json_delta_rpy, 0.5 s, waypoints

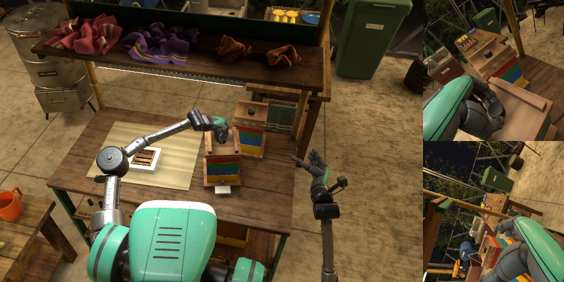R 521 -294 398, 63 77 10, 75 -56 -36, 96, tips 15 -12 123, 21 106 124, 4 106 125, -13 107 122, -28 104 102. L 646 34 257, 4 -20 -98, -98 19 -8, 23, tips 16 -27 124, 21 -66 126, 4 -65 124, -13 -59 121, -28 -61 110. Base. Camera -278 -213 1264, 65 21 -73, 30 -95 0

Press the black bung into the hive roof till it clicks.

{"right": {"position": {"x": 2.3, "y": 0.6, "z": -1.1}, "rotation": {"roll": 0.0, "pitch": 0.1, "yaw": 0.0}}, "left": {"position": {"x": 1.4, "y": 1.4, "z": -23.7}, "rotation": {"roll": 0.8, "pitch": 0.5, "yaw": 0.5}, "grip": 0.09, "thumb": {"thumb_x": 2.0, "thumb_y": -27.9, "thumb_z": -10.0}, "index": {"index_x": -1.0, "index_y": 18.0, "index_z": -5.9}, "middle": {"middle_x": 0.6, "middle_y": 8.5, "middle_z": -2.9}, "ring": {"ring_x": 0.0, "ring_y": -0.1, "ring_z": 0.0}}, "base": {"forward": 0.2, "left": -0.1, "turn_left": 0.0}}
